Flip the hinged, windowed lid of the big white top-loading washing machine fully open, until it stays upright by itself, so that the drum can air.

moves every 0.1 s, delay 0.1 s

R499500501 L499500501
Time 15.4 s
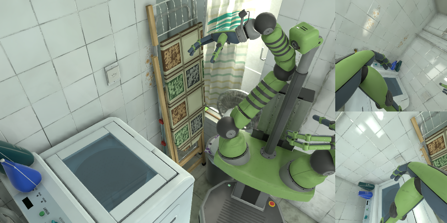C544 R533636470428544446451523584118t515472641i523610644m506610644e637681509 L600643383441535573580508560118t515527641i523390644m506390644e717668414

Re498499505
Re494499512
Re490498518
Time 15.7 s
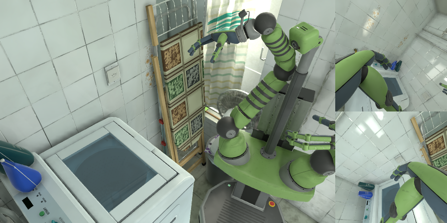C544 R532636470428544446451523584118t515472641i523610644m506610644e637681509 L600643383441535573580508560118t515527641i523390644m506390644e717668414

R498501501e488498522
R494510504497498498500e490501526
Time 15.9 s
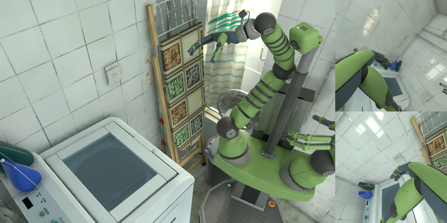C544 R533636470428544446451523584118t515472641i523610644m506610644e636681512 L600643383441535573580508560118t515527641i523390644m506390644e717668414

R489522508495496496500e490505535
R482539514491493492500e491511543
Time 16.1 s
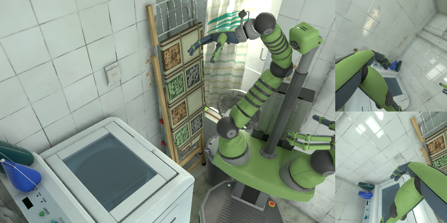C544 R532637470429544446451524584118t515472641i523610644m506610644e634681515 L600643383441535573580508560118t515527641i523390644m506390644e717668414

R476551518489491490500e491515549 L499499501
R472561521487491488500e492518549
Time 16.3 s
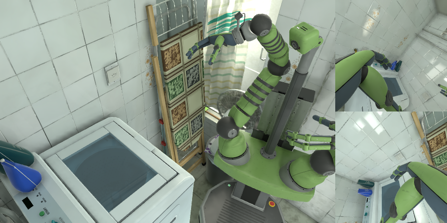C544 R530642471432544442449529581118t515472641i523610644m506610644e632682522 L600643383441534573580508560118t515527641i523390644m506390644e717668414

R471565521486491487500
R471567521486493487500
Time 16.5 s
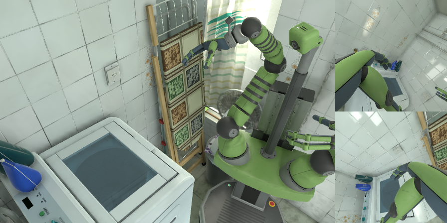C544 R526651474438544435447537576118t515472641i523610644m506610644e631685530 L600643383441535573580508560118t515527641i523390644m506390644e717668414

R471567520485494487500
R471567519486496487500
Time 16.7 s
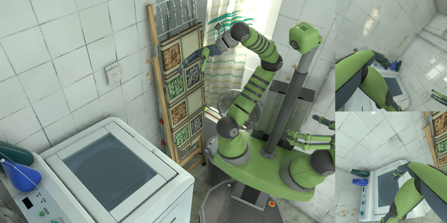C544 R522661477444543429446547570118t515472641i523610644m506610644e630688537 L600643383441535573580508560118t515527641i523390644m506390644e717668414

R471568519486497487500e490518532
R472568518486498487500
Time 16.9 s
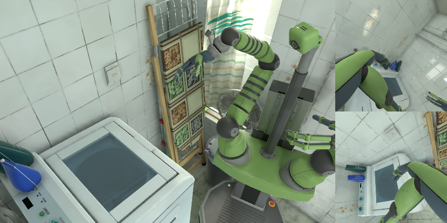C544 R518672480449540424448556564118t515472641i523610644m506610644e629691542 L600643383441535573580508560118t515527641i523390644m506390644e717668414

R472569518486499487500
R473568517486501487500
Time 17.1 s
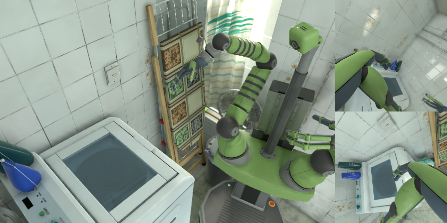C544 R513683482453538420452565559118t515472641i523610644m506610644e627694547 L600643383441535573580508560118t515527641i523390644m506390644e717668414

R473569517486502487500e490512520
R474569516486504488500e490512519
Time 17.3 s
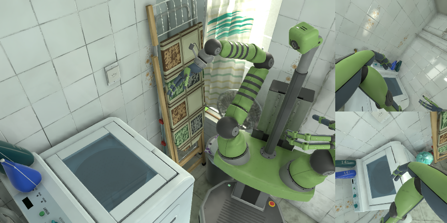C544 R509693485456534417456573553118t515472641i523610644m506610644e626696551 L600643383441535573580508560118t515527641i523390644m506390644e717668414

R474569516485505488500
R474569516485506489500
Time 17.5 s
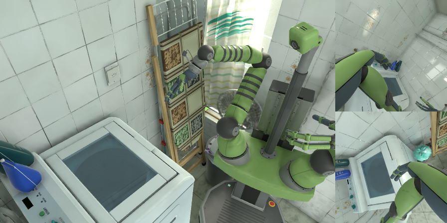C544 R505704487457531415462579547118t515472641i523610644m506610644e624698555 L600643383441535573580508560118t515527641i523390644m506390644e717668414

R475569515485507489500
R475569515485508490500e486505513
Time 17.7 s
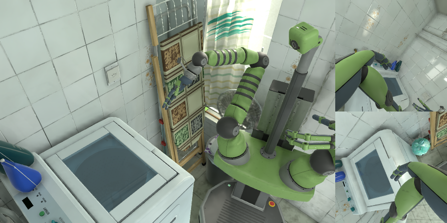C544 R501715490457526414469586541118t515472641i523610644m506610644e622700557 L600643383441535573580508560118t515527641i523390644m506390644e717668414

R476570514485509490500e483506515
R476570514484511491500e480506516
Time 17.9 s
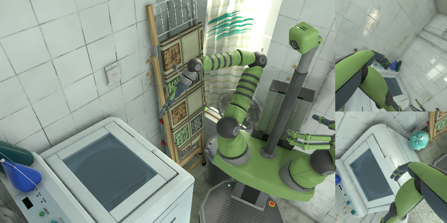C544 R497726492455521413475590535118t515472641i523610644m506610644e620701559 L600643383441535573580508560118t515527641i523390644m506390644e717668414

R477570513484512491500e478506516
R477570512483513492500e475507518
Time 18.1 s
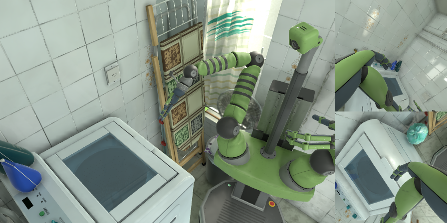C544 R493737495452516414481594528118t515472641i523610644m506610644e617703563 L600643383441535573580508560118t515527641i523390644m506390644e717668414

R478570511483513493500e471510520
R478568511483514494500e469514522
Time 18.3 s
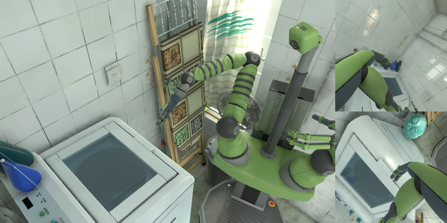C544 R489747497447510416487597519118t515472641i523610644m506610644e613704566 L600643383441535573580508560118t515527641i523390644m506390644e717668414

R480565510484514495500e468518523
R483555509486513495500e471519521
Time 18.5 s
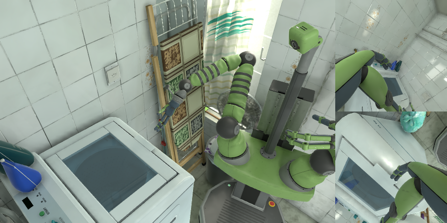C544 R485758499441503419492599510118t515472641i523610644m506610644e608707569 L600643383441535573580508560118t515527641i523390644m506390644e717668414

R487544506489510496500e476518518
R492527504
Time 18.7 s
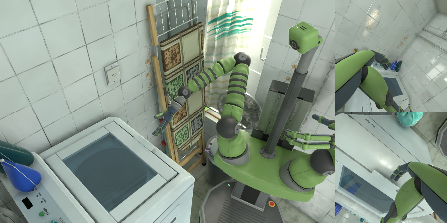C544 R481768500435498424495600502118t515472641i523610644m506610644e603710574 L600643383441535573580508560118t515527641i523390644m506390644e717668414

R496514501497504499500
hold
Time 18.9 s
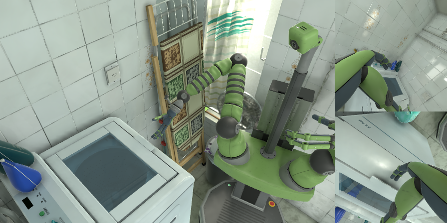C544 R479773502432495427496600497118t515472641i523610644m506610644e600713576 L600643383441535573580508560118t515527641i523390644m506390644e717668414

hold
hold
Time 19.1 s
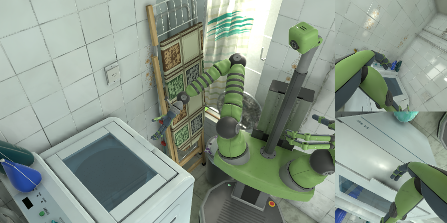C544 R479775502431494428496600496118t515472641i523610644m506610644e599714576 L600643383441535573580508560118t515527641i523390644m506390644e717668414

R500499500
hold
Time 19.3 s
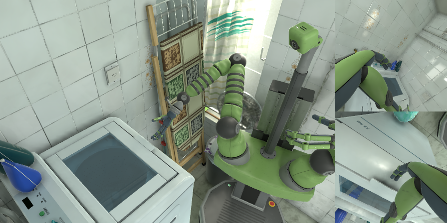C544 R479775502431495428496600496118t515472641i523610644m506610644e599713576 L600643383441535573580508560118t515527641i523390644m506390644e717668414

hold
R500499500
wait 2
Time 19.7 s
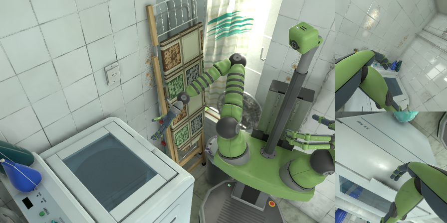C544 R479774502431495428496600496118t515472641i523610644m506610644e599713576 L600643383441535573580508560118t515527641i523390644m506390644e717668414

R495499494
R489498489
R485498483
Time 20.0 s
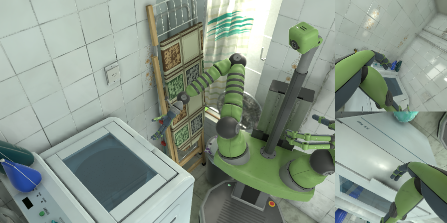C544 R479774502431495428496600496118t515472641i523610644m506610644e599713576 L600643383441535573580508560118t515527641i523390644m506390644e717668414

R483499482
R484499482
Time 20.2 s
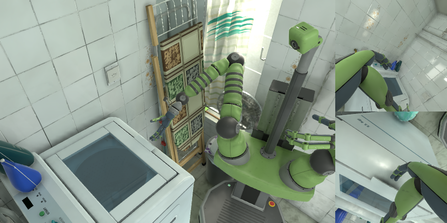C544 R476774499431495428497600496118t515472641i523610644m506610644e595711576 L600643383441535573580508560118t515527641i523390644m506390644e717668414

R484498483
R487497486
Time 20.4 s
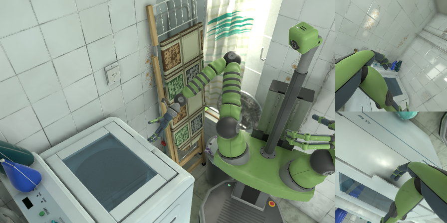C544 R474774496431495428497600496118t515472641i523610644m506610644e590709576 L600643383441535573580508560118t515527641i523390644m506390644e717668414

R489496488
R492493491
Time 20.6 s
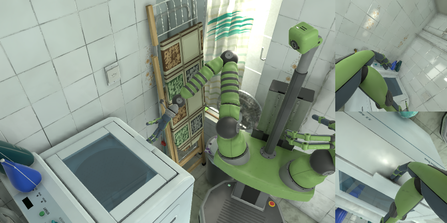C544 R471774494431495428497600496118t515472641i523610644m506610644e586708575 L600643383441535573580508560118t515527641i523390644m506390644e717668414

R493490492
R493484492
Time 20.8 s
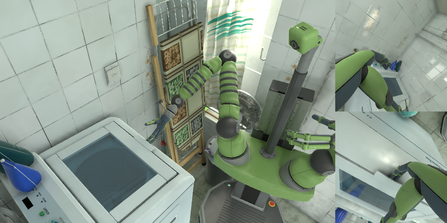C544 R470773493431495428497600496118t515472641i523610644m506610643e584706574 L600643383441535573580508560118t515527641i523390644m506390644e717668414

R493477492
R494467493
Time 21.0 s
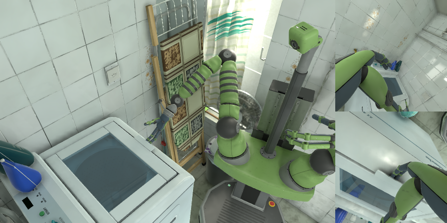C544 R469772492431496428498600497118t515472641i523614643m506614643e583704573 L600643384441535573580508560118t515527641i523390644m506390644e717668414

R496457494i500491503m500490502e514493494
R496444495498500503500i499484505m500484503e520493493
